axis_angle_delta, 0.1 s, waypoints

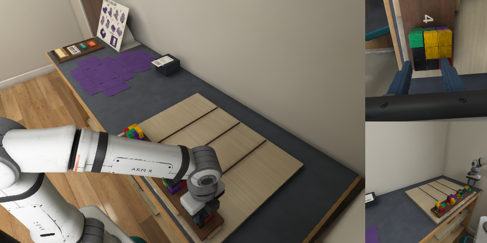R 322 -233 100, 0 0 -100, 97 -24 0, 44. Camera 89 -397 725, 54 49 -69, 62 -78 -6

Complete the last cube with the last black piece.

position: 0.0 0.0 0.4; rotation: 0.42 0.91 0.01 0.5
